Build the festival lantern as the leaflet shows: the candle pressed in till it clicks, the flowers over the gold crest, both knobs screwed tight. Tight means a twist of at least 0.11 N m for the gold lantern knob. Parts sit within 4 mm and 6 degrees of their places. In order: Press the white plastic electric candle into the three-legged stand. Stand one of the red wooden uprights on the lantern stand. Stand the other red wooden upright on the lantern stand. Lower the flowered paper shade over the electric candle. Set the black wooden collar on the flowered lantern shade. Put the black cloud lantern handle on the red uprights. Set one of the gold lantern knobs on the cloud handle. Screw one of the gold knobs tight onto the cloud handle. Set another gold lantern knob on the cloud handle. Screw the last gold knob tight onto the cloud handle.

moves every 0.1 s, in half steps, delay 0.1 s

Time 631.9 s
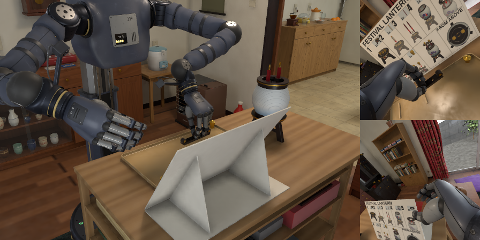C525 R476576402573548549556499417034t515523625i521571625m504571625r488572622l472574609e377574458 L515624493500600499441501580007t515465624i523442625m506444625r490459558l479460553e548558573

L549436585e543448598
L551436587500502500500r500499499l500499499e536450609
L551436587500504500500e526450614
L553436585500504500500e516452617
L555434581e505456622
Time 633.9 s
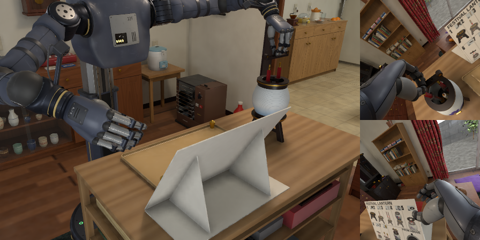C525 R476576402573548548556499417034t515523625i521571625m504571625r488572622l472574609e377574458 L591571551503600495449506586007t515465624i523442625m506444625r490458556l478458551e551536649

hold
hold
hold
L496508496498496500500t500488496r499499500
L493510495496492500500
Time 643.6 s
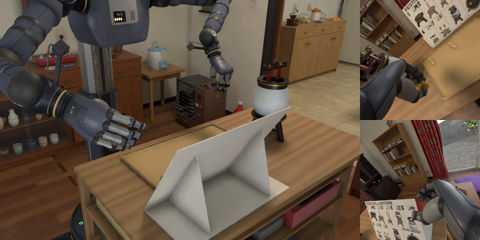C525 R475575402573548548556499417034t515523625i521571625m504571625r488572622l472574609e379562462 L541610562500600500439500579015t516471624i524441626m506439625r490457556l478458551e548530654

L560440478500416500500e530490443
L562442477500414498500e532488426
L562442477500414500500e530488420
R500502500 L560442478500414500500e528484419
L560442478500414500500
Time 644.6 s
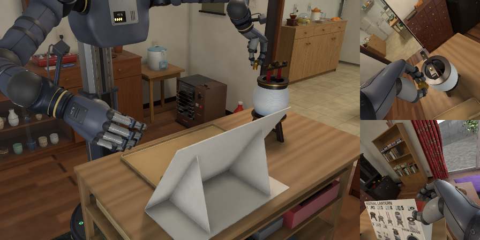C525 R476575402573548548556499417034t515523625i521571625m504571625r488572622l472574609e379562462 L574577550501600498423499437016t516471624i525441626m506439625r490457556l478458551e560522616

L548460483502436498500e491442433
L539482486500460500500e491462455
L527502491500482500500e493478475
L516506498500494498500
hold
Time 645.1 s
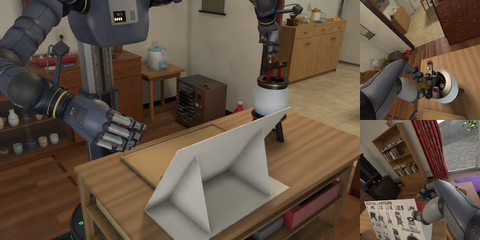C525 R476576402573548548556499417034t515523625i521571625m504571625r488572622l472574609e379562462 L585571546502600499455500411016t516471624i525441626m506439625r490457556l478458551e558509601

L500502500
hold
hold
hold
L498506500500500504500
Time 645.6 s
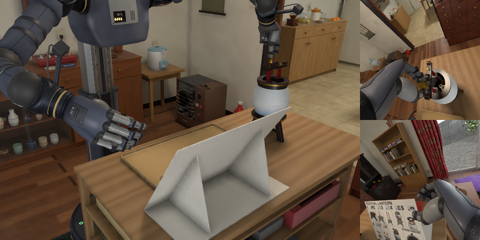C525 R476576402573548548556499417034t515523625i521571625m504571625r488572622l472574609e379562462 L585571546503600499455500411016t516471624i525441626m506439625r490457556l478458551e558509601

L496510500501500506500e497488494
L498510500e497486492
L500506500e498488496
L500508500e498490500
L500510500e500498498
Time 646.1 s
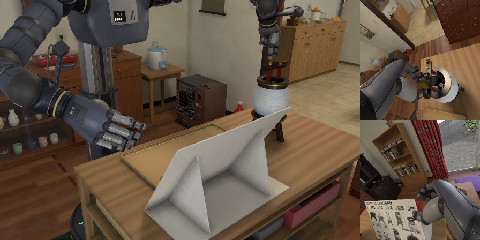C525 R476576402573548548556499417034t515523625i521571625m504571625r488572622l472574609e379562462 L585573546500600499455499411016t516471624i525441626m506439625r490457556l478458551e558508600

L498512500
L500512500
L500510500
L500508500i497511496
hold
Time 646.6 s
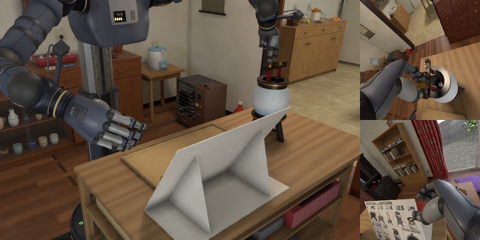C525 R476576402573548548556499417034t515523625i521571625m504571625r488572622l472574609e379562462 L585575546500600499455499411016t515471624i524441626m506439625r490457556l478458551e558509600

hold
L500506500502520500500t502482495m500506498
L500506500502544500500
L500504502500570502500t502482494i498512496
L500506502500590502500e501482570
L500506502500600500500
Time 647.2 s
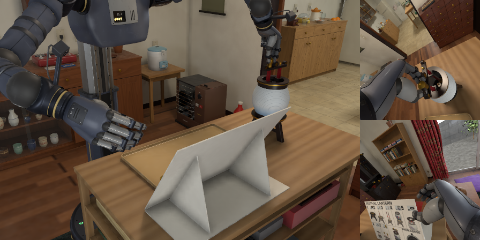C525 R475576402573548549556499417034t515523625i521571625m504571625r488572622l472574609e379562462 L585575546500600500430500428015t515471624i524441626m506440625r490457556l478458551e559508605

L500506502498604500500
L500506502498604500500e491504602
L500506502500604500500
L498506502500604500500
L498506502498602500500e480520581
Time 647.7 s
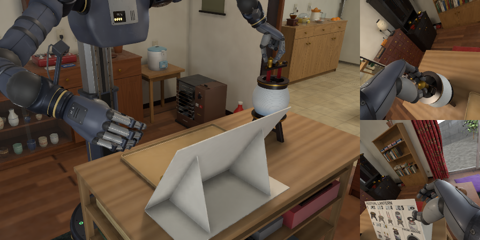C525 R475575402573548549556499417034t515523625i521571625m504571625r488572622l472574609e379562462 L585575546499600500401499516015t515471624i524441626m506440625r490457556l478458551e557508629

L500506502498592500500
L500506502498582500500
L500506500500576500500
L502506500500572500500
L502506500498570500500
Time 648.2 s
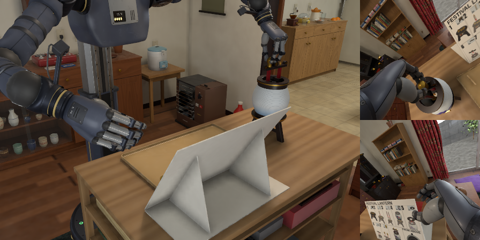C525 R475575402573548548556499417034t515523625i521571625m504571625r488572622l472574609e379562462 L584575547500600501445499584015t515471624i524441626m506440625r490457556l478458551e553512643

L502506502498570500500
L500506502500574502500
L500506502500576502500
L502506500500584500500
L502506500500596500500e521510431
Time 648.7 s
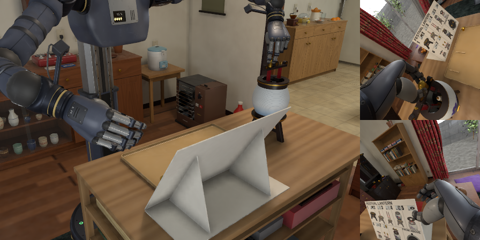C525 R475575402573548548556499417034t515523625i521571625m504571625r488572622l472574609e379562462 L585575547500600500509500600015t515471624i524441626m506440625r490457556l478458551e555516640

L500506500500602502500
L500506500500604502500e518502400
L500506498500604500500
L500506498502604500500
L500506500502604500500
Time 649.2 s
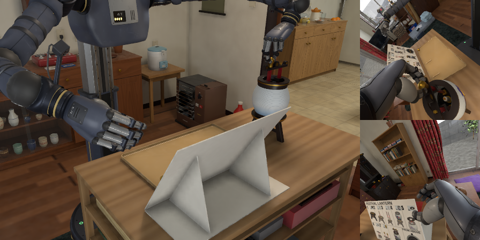C525 R476575402573548548556499417034t515523625i521571625m504571625r488572622l472574609e379562462 L585575547500600499585500552015t515471624i524441626m506440625r490457556l478458551e560518617

L500506500502604500500e491498394
L500504500502576500500
L500504500502536500500
hold
R500500502
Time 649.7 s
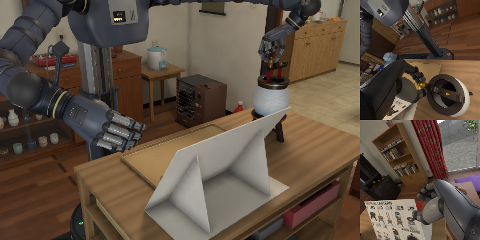C525 R475576401573548549556499417034t515523625i521571625m504571625r488572622l472574609e379562462 L584575546500600500598500481015t515471624i524441626m506440625r490457556l478458551e559519596

hold
hold
Lt501483495i498511496
L500502498500498500500t501492498i499505498m500503499
L500500500500494500500t500501500i500499500m500499500
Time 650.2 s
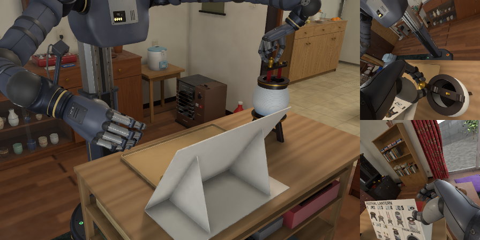C525 R475576402573548548556499417034t515523625i521571625m504571625r488572622l472574609e379562462 L585575546500600500598500481015t515471624i524441626m506440625r490457556l478458551e558519596

L502496502500488500500t500502500i500498500m500498500
L502494502500474500500t500502500i500497500m500497500
L500496500500438500500t500503500i500496500m500496500e508488553
L498500500500404500500t500507500i499489500m500492500r500502502l500501502
L498500502500388500500t500504500i500491500r500501504l500501503
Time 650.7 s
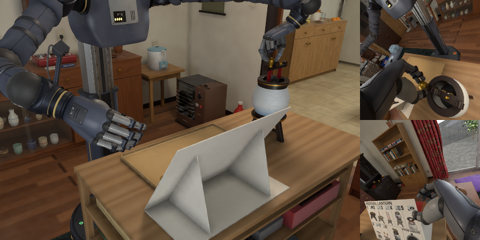C525 R475576401573548549556499417034t515523625i521571625m504571625r488572622l472574609e379562462 L585574546500600500600500506022t515474624i524438626m506436625r490457556l478458551e559519602

L500498502498384500500t500501500i500494499r500502507l501502506e493488627
L500500502498382500500
L498502500498384500500r500500504l500500503
L496500498498398498500r500500502l500500502e475482589
L498500496498412498500r500500502l500500502
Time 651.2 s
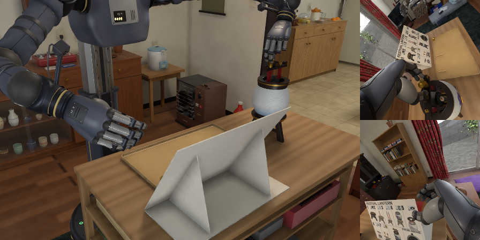C525 R476575402573548548556499417034t515523625i521571625m504571625r488572622l472574609e379562462 L585574547500600501542499591032t515477624i524429625m506429625r490459563l478460557e557517633

L498500498498420500500l501501502e482474542
L498502500498426500500i500501500r500500502
L500502500498430500500r500501501
L500502498500432500500e495502513
L500502498500428500500e500512504
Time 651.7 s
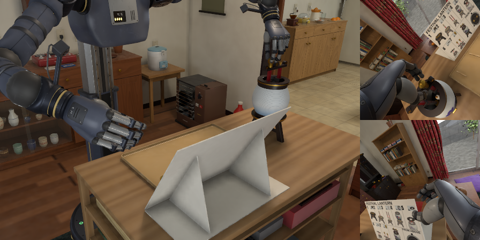C525 R475575402573548548556499417034t515523625i521571625m504571625r488572622l472574609e379562462 L585574547500600500469500595032t515477624i524430625m506429625r490459566l479461559e553511644

L500504500500422500500
L502502500500420500500
L502500498502410500500
L500502498502400500500
L500502498502392500500e520478407
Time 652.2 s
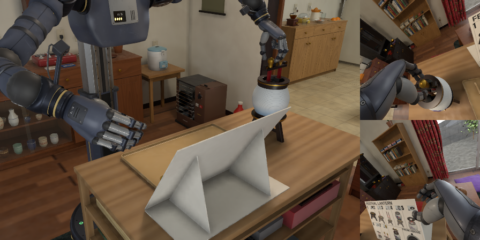C525 R475575402573548548556499417034t515523625i521571625m504571625r488572622l472574609e379562462 L585574547499600500413499549032t515477624i524430625m506429625r490460566l479461559e555512638

L500502498502386500500
L500502500502384500500e511480392
L500504500502384500500
L498502500502414500500
L496502500502460502500
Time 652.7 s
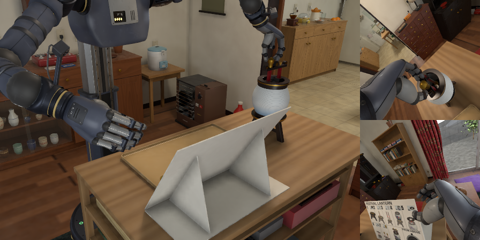C525 R475576402573548548556499417034t515523625i521571625m504571625r488572622l472574609e379562462 L585574546500600499414500448032t515477624i524430625m506429625r490460566l479461559e559509613

L498502502502490502500
hold
hold
hold
L502508496t500495500i500504500m500505500
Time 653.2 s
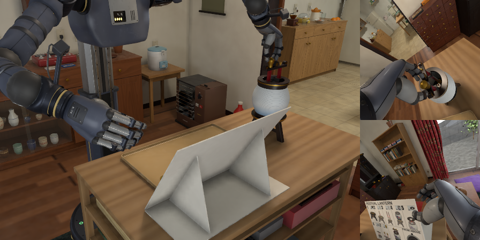C525 R475575402573548548556499417034t515523625i521571625m504571625r488572622l472574609e379562462 L585574547500600500425500434032t515477624i524430625m506429625r490460566l479461559e559509608

L504514496
Li500504500m500505500
L500504500t500496500i500504500m500506500
Lt500496500i500504500m500505500
Lt500496500i500504500m500506500
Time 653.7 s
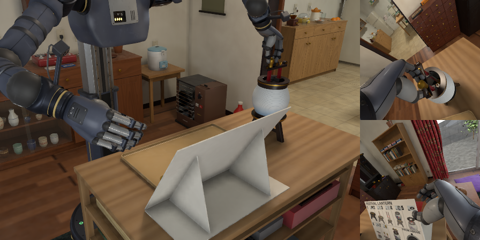C525 R476576402573548548556499417034t515523625i521571625m504571625r488572622l472574609e379562462 L585576546500600500424500434022t515472624i524435625m506435626r490460566l479461559e559510607

Lt500501500i500505500m500500499
L500502500500502500500i500505500
L500504500500520500500t500498499i500501500m500502499
L500502500500542500500t501489498i499501499m500506499e499488532
L500502502500568500500t501484496i499502498m500508498r500500497l500500497
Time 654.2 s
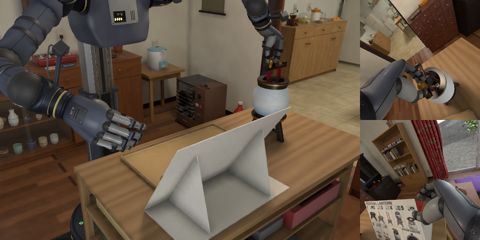C525 R476576402573548549556499417034t515523625i521571625m504571625r488572622l472574609e379562462 L585576546500600500421500439019t515473625i524440626m506437625r490460566l479461559e559510609

L498502504500590500500i499504498l501500497
L498502504500600500500i499506498m500508496r500500497e490500598
L498502502498602500500t499485495m499510496r500500497l501499497
L498502502498602500500t499484495i499507498
L498502502498600500500t499483495m499510496r500500497e479514583
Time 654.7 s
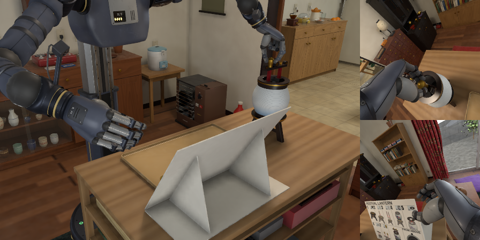C525 R475576402573548549556499417034t515523625i521571625m504571625r488572622l472574609e379562462 L585576546500600501401499516016t516470624i524439625m506438626r490460562l479461556e557510629

L500502502498592500500r500499497l500500498
L500502500498582500500l500500498
L500502500498576500500
L502502500498572500500r500499498l500499498
L502502500498570500500
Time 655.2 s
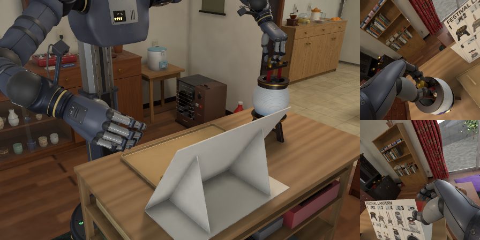C525 R475575402573548548556499417034t515523625i521571625m504571625r488572622l472574609e379562462 L584576546500600501446499584015t516469624i524440625m506438626r490459558l479460553e553514644

L502502500500572500500
L500502500500576502500m500511495r500499499l500499499
L500502500500580502500
L502504498500588500500
L500504498500596500500
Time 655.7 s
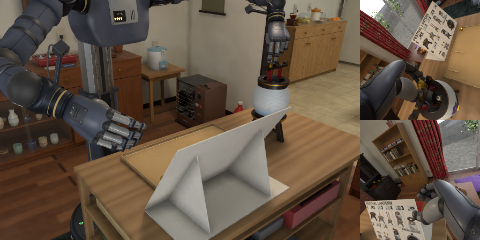C525 R475575402573548548556499417034t515523625i521571625m504571625r488572622l472574609e379562462 L585576547500600501512499599015t516469624i524440625m506438625r490458556l478459551e555518640

L500502498498602500500e519504414
L500502500500604500500
L500502500502604500500t498483494r499499499
L500504498502604500500e502500385
L500504500502602500500
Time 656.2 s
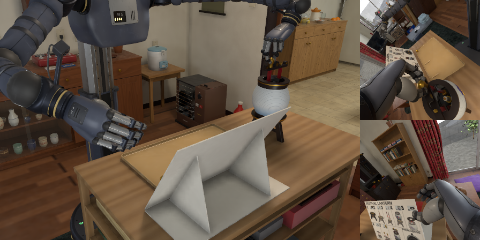C525 R476576402573549548556499417034t515523625i521571625m504571625r488572622l472574609e379562462 L585576547500600500587500548015t516469624i524440625m506438625r490458556l478458551e560521616

L500502500502600498500
L500502500502568498500
L500502500502528500500
Lt498487496i499504499m500509496
Lt497488497i499503499m500508497
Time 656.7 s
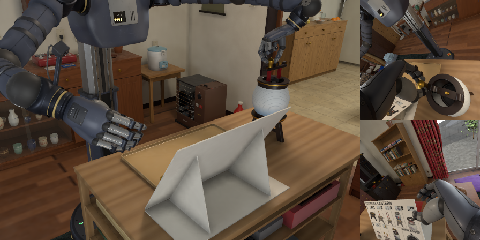C525 R475576401573548549556499417034t515523625i521571625m504571625r488572622l472574609e379562462 L585576546499600499598501482015t516469624i524440625m506438625r489457556l478458551e559521596

hold
L500502500
Lt499493498i500502500m500505498
L500500500502498498500t501499500i500501500m500501500
L500496500500492500500t501501500i500499500m500499500
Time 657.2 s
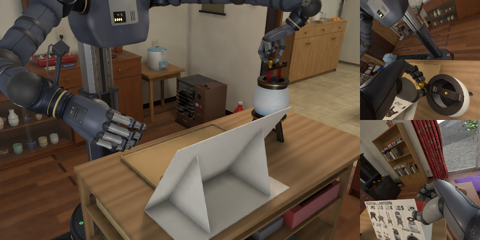C525 R475576402573548548556499417034t515523625i521571625m504571625r488572622l472574609e379562462 L585576546499600500598501481016t514470624i524440625m506438626r489457556l478458551e559521596

L500492502500484500500t500502500i500497500m500498500e501484514
L500494502500466500500t500503500i500496500m500496500
L500498500500428500500t500506499i500493500m500493499r500501501l500501501
L500502502500396500500t500504499i500493500r500501502e509496604
L500500504500386500500r500502506l500501504
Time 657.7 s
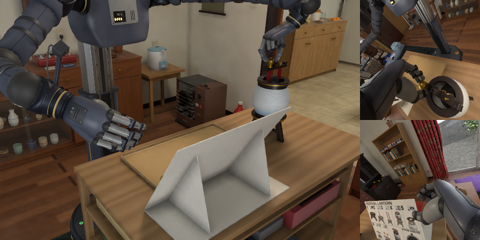C525 R475576401573548549556499417034t515523625i521571625m504571625r488572622l472574609e379562462 L585574546500600501599500512025t515474625i524435625m506433626r490457556l478458551e560520603

L498500502498384500500t500501500m500499500r500501505l501502505
L498500500498384498500l501501506e483488620
L498500498498388498500r501502503
L498500498498402500500r501501503l501500503e476476579
L498500498498416500500r500501503
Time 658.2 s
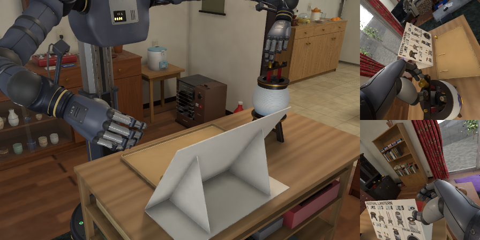C525 R476575402573548548556499417034t515523625i521571625m504571625r488572622l472574609e379562462 L585574547500600501536499593032t515477624i524430625m506429625r490460562l478461557e557518634

L500500498498422498500
L500502498498426498500r500500502l500500501
L498502500498430500500r500499501
L498502500500428500500r500499501
L500502498500424500500
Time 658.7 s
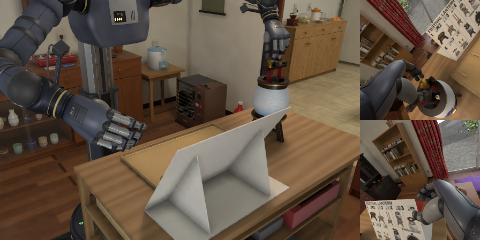C525 R476575402573548548556499417034t515523625i521571625m504571625r488572622l472574609e379562462 L585574547500600500465500594032t515477624i524430625m506429625r490460566l479461559e553514644

L500502498500422500500
L502502498500416500500
L502502498502406500500
L500502500502398500500
L500502498502390500500e520480403
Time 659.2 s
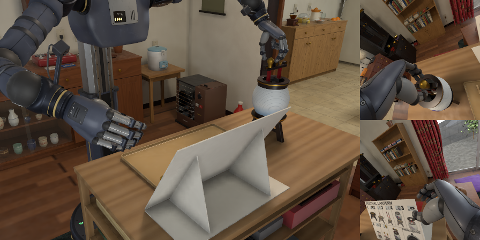C525 R475575402573548548556499417034t515523625i521571625m504571625r488572622l472574609e379562462 L585574546499600500409499542032t515477624i524430625m506429625r490460566l479461560e556512637

L500504500502386500500
L500502500502384500500e509484390
L498504500502390502500
L498502498502432502500
L498504500502476502500
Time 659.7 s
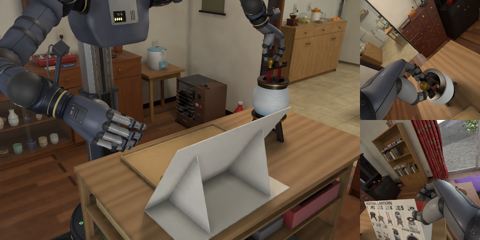C525 R475576402573548548556499417034t515523625i521571625m504571625r488572622l472574609e379562462 L585574546500600499418500443032t515477624i524430625m506429625r490460566l479461560e559509611

hold
hold
hold
hold
L500508496t500496500i500504500m500505500
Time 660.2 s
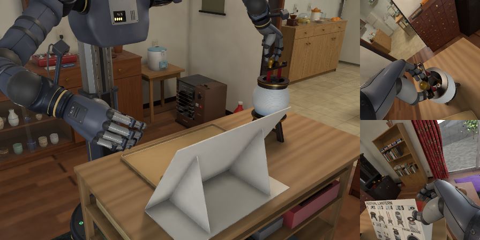C525 R475575402573548548556499417034t515523625i521571625m504571625r488572622l472574609e379562462 L585574547500600500424500435032t515477624i524430625m506429625r490460566l479461560e559510608

L497512494
Lt500496500i500504500m500505500
L500504500t500496500i500504500m500505500
Li500504500m500505500
Lt500497500i500504500m500505500
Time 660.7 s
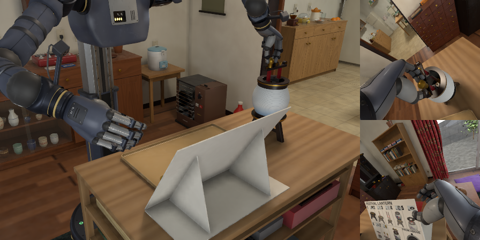C525 R475576402573548548556499417034t515523625i521571625m504571625r488572622l472574609e379562462 L585576546500600500424500435022t515473624i524435625m506435625r490460566l479461560e559510607

Lt500501500i500504500m501500500
L500502500500502500500i500504500m500499500
L500502500500518500500t500499500i500501500m500501499
L500502500500540500500t501492498i499502499m500505498r500500499l500500499
L500502502500568500500t501486497i499503499m500507498r500500497l500500497e498490559
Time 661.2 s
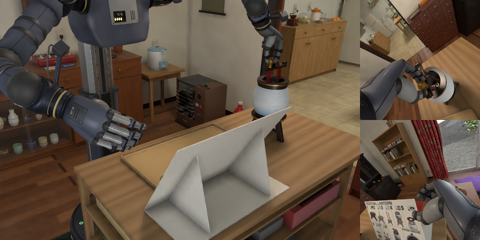C525 R476576402573548548556499417034t515523625i521571625m504571625r488572622l472574609e379562462 L585576545500600500421500439020t515473624i524439626m506437625r490460566l479461560e559510608

L498502504500590500500t501488497m500506498l501500497
L498502504500600500500t500488497i499505498r500500497
L498502504498602500500t500488497i499506498m499508497r500500497l501499498e484504600
L500502502498604500500t499486496i499507498l501500498
L500502502498602500500t500484495i499507498m499509496r500500497l500500498
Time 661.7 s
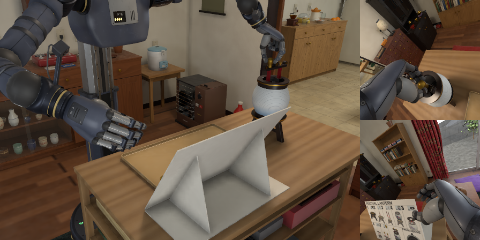C525 R475575402573548549556499417034t515523625i521571625m504571625r488572622l472574609e379562462 L585576546499600501401499516016t516471624i524440625m506438625r490460562l479460556e557511629

L500502502498592500500r500500497l500500498
L500502502498580500500t499484495l500500498
L500502500498574500500r500499497l500499498e491504525
L502502500498572500500
L502502500498572500500
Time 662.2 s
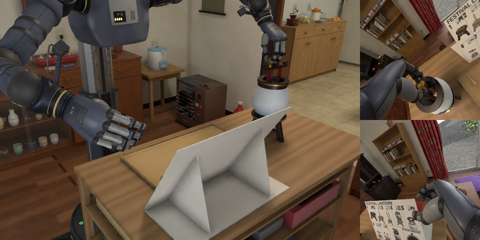C525 R475575402573548548556499417034t515523625i521571625m504571625r488572622l472574609e379562462 L584576547500600501445499584015t516470624i524440625m505439625r490460558l479460553e553515644

L502502500498572502500r499499499l500499499
L500502498500576502500
L500502498500578500500
L500504498500586500500r500498499l500499499
L500504500500596500500
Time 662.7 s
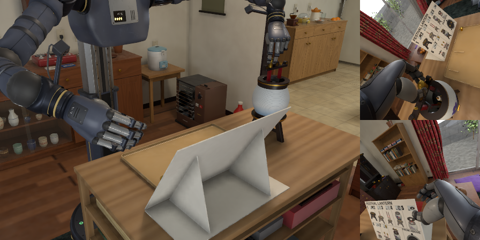C525 R476575402573548548556499417034t515523625i521571625m504571625r488572622l472574609e379562462 L585576547500600501512499599015t516470624i524440625m505439625r490458557l478459552e555518640

L500502500500602500500e523506409
L502504500500604500500
L500504498500604500500t498485496
L498504498502604500500e504500385
L500504500504602500500
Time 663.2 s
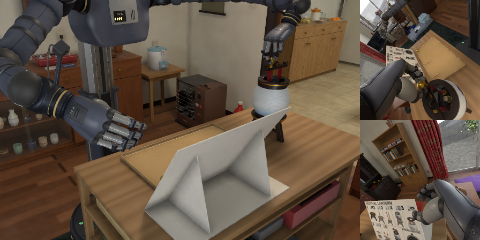C525 R476576402573549548556499417034t515523625i521571625m504571625r488572622l472574609e379562462 L585576546500600499587501549015t516470624i524440625m505439625r490457556l478458551e560521616

L500502500504600500500
L500502500502568500500
L500502500502528498500
Lt498486496i499505498m501508497e499490494
Lt498490497i499503499m501507498
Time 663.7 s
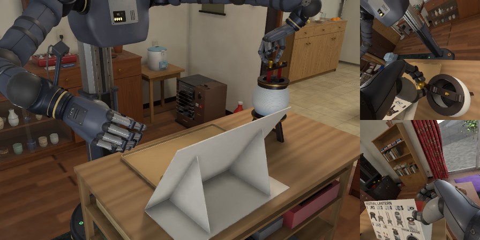C525 R475576401573548549556499417034t515523625i521571625m504571625r488572622l472574609e379562462 L584576546499600499598501482015t515470624i524441625m505438625r490457556l478458551e559522596

hold
Lm500507497
Lt499491497i499503499m500506497
L500502500500498500500t500496499i500501500m500503499
L500498502500496500500t500501500i500499500m500499500
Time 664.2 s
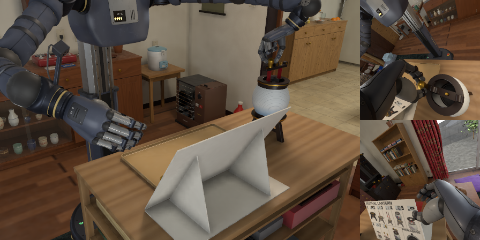C525 R475576402573548548556499417034t515523625i521571625m504571625r488572622l472574609e379562462 L585576546500600500598500482016t514471624i524440625m507438625r490457556l478458551e559521596

L500494502500490500500t500502500i500498500m500498500
L500492500500480500500t500503500i500497500m500497500
L500496500500446500500t500504500i500496500m500496500e507488546
L500500500500408500500t500505500i500492500m500493500r500502504l501502502
L500502504500390500500t501503500m500495500r500501503l500501502
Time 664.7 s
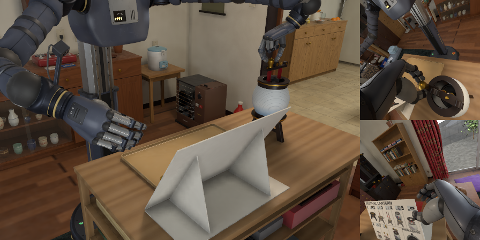C525 R475576402573548549556499417034t515523625i521571625m504571625r488572622l472574609e379562462 L585574546500600500600500503023t514474624i524437625m507435626r490457556l478458551e559520601

L500500504500384500500r500502507l500501504e495492625
L500500502498382500500i500498500r500500504l500501503
L498500498498384498500r500500504l501503504
L496500498498396498500r500500502l501502503e476480593
L498500498496410500500r500500502l501501504
